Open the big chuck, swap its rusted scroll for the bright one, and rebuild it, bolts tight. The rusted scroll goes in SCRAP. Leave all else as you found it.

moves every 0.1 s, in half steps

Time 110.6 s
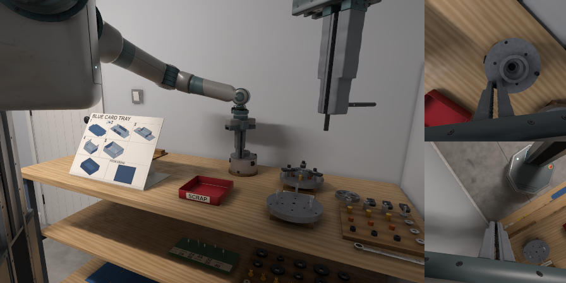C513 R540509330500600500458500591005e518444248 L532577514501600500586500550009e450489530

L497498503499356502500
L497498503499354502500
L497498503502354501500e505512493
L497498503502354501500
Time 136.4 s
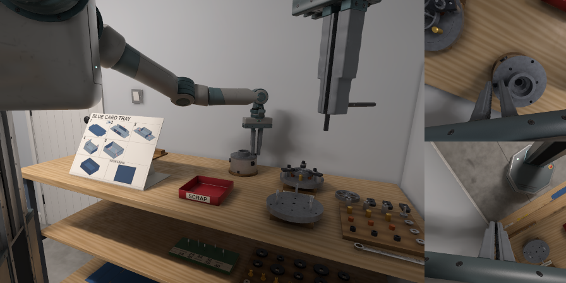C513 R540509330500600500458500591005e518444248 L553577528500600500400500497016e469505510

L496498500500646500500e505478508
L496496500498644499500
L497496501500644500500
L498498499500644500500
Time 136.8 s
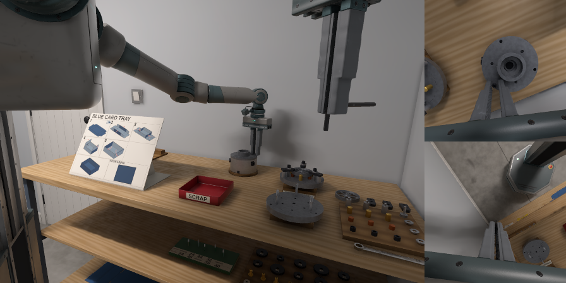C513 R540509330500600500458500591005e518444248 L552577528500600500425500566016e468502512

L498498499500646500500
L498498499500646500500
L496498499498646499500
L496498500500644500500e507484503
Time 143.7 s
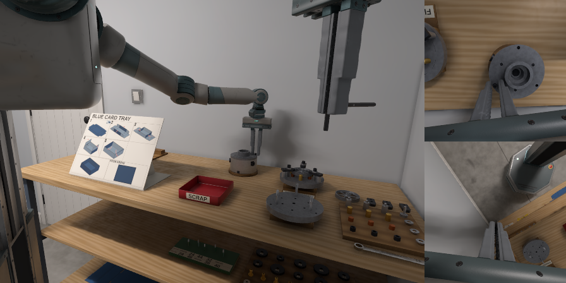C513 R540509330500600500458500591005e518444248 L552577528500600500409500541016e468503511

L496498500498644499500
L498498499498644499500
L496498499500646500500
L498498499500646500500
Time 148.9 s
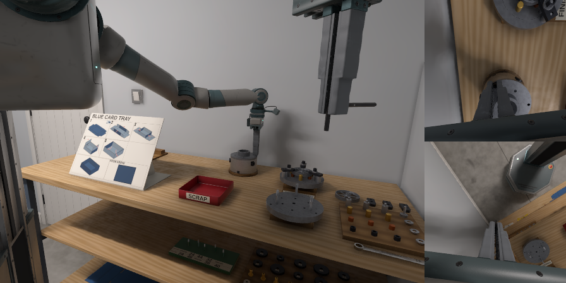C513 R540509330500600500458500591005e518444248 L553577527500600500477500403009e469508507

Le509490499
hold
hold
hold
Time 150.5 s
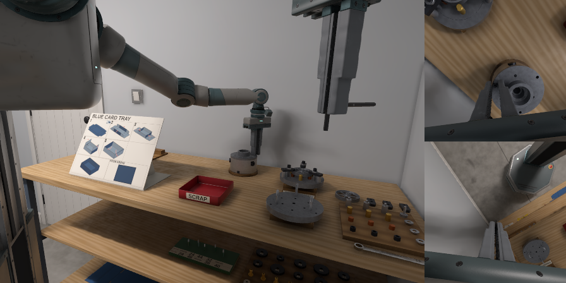C513 R540509330500600500458500591005e518444248 L552577528499600500414500449016e469505510

L496498499498644499500
L496498499500644500500
L496496500500646500500
L497496501500646500500e505480504
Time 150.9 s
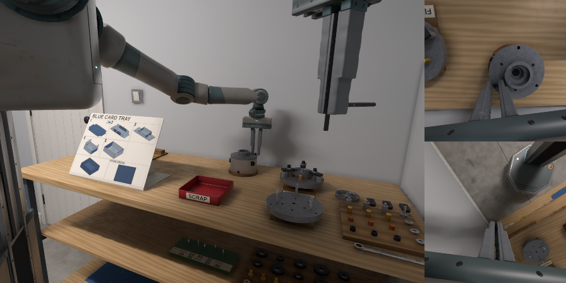C513 R540509330500600500458500591005e518444248 L552577528500600500405500531016e469503511

L498498499498646499500
L498498499498644499500
L496498499498644499500
L496498500500644500500
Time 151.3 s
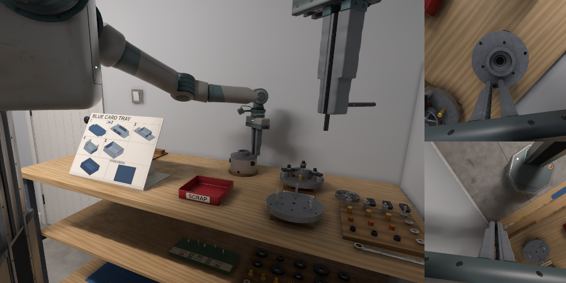C513 R540509330500600500458500591005e518444248 L553577528500600500471500596016e469500513

L496498500501646498500
L498498499501646498500e507484503
L497498501500644500500
L498498499500644500500
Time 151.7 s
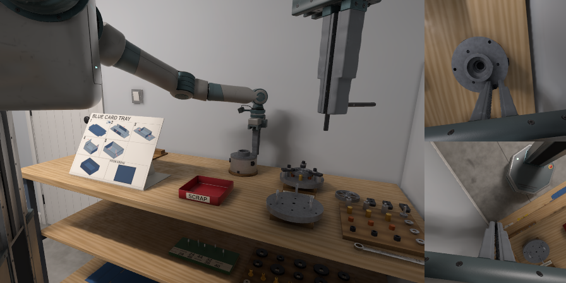C513 R540509330500600500458500591005e518444248 L552577528500600500544500590016e468498514

L498498499500644500500
L496498499500646500500
L496496500500646500500
L496496499498646499500
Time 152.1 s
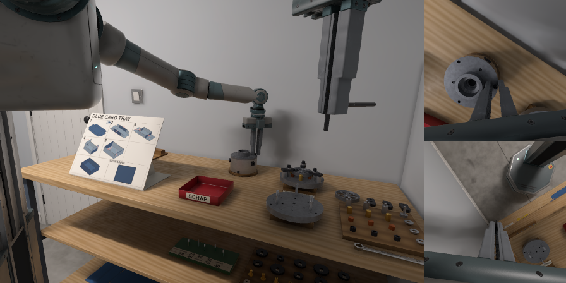C513 R540509330500600500458500591005e518444248 L552577528500600500599500516016e469496514

L498498499498644499500e510484497
L498498499499644497500
L497498501501644498500
L496498500500646500500
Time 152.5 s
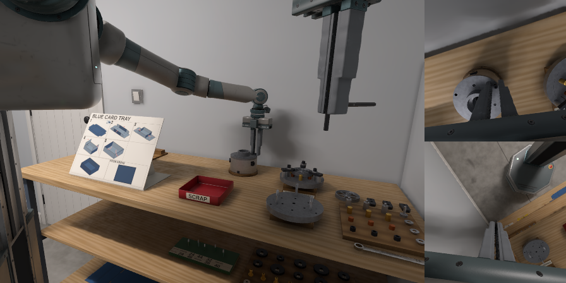C513 R540509330500600500458500591005e518444248 L552577528500600500577500436016e469494515

L498498499500628500500
L498498499500584500500
L498498499500540500484
hold
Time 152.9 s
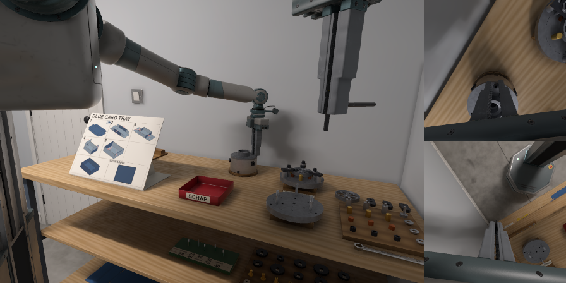C513 R540509330500600500458500591005e518444248 L553577528500600500530500405009e469494515

hold
hold
L495498502500482500500
L495498502500438500500
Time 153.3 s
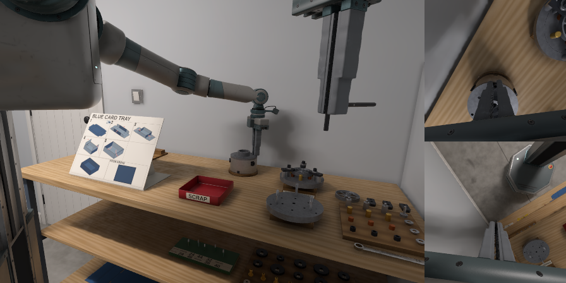C513 R540509330500600500458500591005e518444248 L553577528500600500531500405009e469494515

L495498502500394500500
L496498500500366500500e505504493
L496498500500356500500
L496498500500354500500
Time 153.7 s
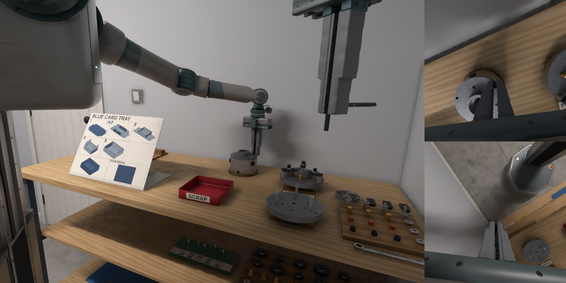C513 R540509330500600500458500591005e518444248 L553577528500600500584500446009e469495515

L496498500500356500500
L495498502500356500500
L495498502500356500500
L497498503502354501500e508506490
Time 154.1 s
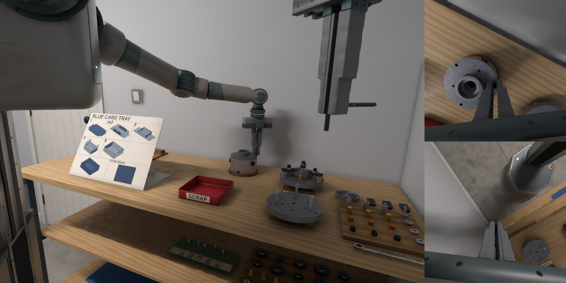C513 R540509330500600500458500591005e518444248 L553577528500600500596500527009e468497515

L497498503502354501500
L497498503502354501500
L497498503500356500500
L496498500500356500500
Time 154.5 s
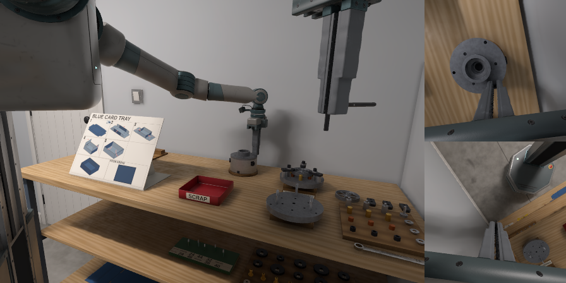C513 R540509330500600500458500591005e518444248 L553577528500600500543500590009e468498514

L496498500500356500500e508506490
L496498500500354500500
L497498501500354500500
L495498502500354500500
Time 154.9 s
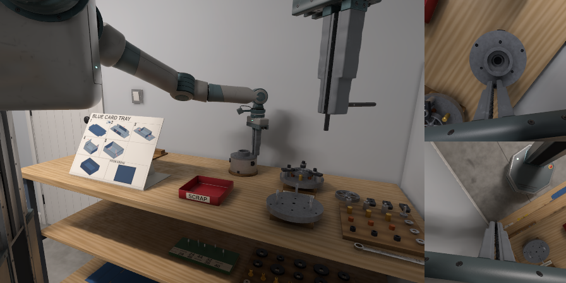C513 R540509330500600500458500591005e518444248 L553577528500600500470500595009e468500513

L495498502500356500500
L495498502500356500500
L497498503500356500500
L497498501500354500500e509508486
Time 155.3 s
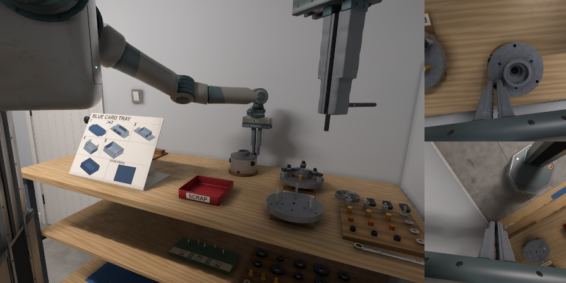C513 R540509330500600500458500591005e518444248 L553577528500600500409500541009e468503511

L497498501500354500500
L497498503500354500500
L495498502500356500500
L495498502500354500500
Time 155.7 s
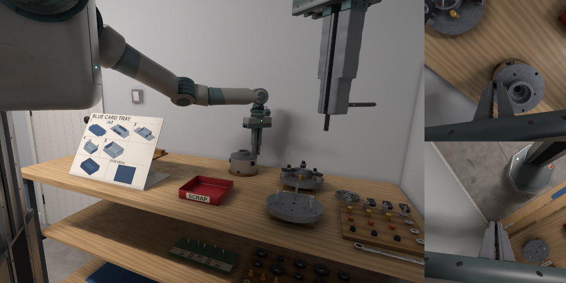C513 R540509330500600500458500591005e518444248 L553577528500600500409500458009e469505510

L495498502502352501500e508510484
L495498502502362501500
L495496502502404501500
L495494502500450500500
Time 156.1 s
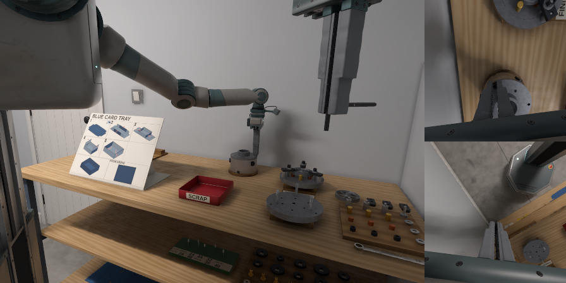C513 R540509330500600500458500591005e518444248 L553577528500600500470500404009e469507508

hold
hold
L497496501
hold
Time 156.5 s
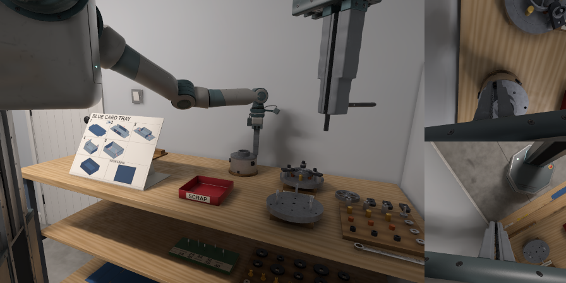C513 R540509330500600500458500591005e518444248 L552576528500600500484499401009e469508508

hold
L497490501
L496482500
L496474500
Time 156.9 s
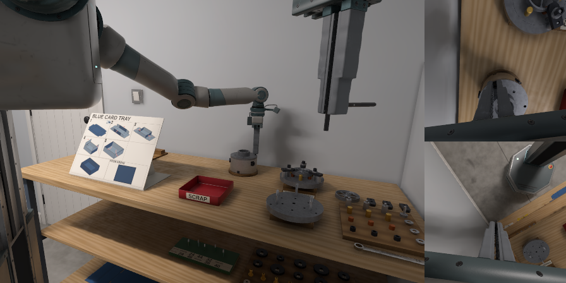C513 R540509330500600500458500591005e518444248 L552575528500600500483500401009e469507508

L496472500
L497470501
L496466500
L484460502500508500500
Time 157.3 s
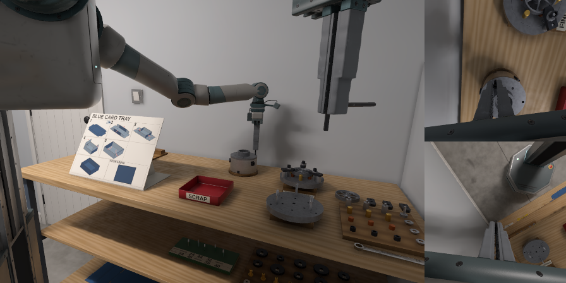C513 R540509330500600500458500591005e518444248 L552570528500600500483500401009e469506509

L465456508500516500500
L431458519500530500500
L398466532500540500500e406506567
L368476544498548499500e378506578
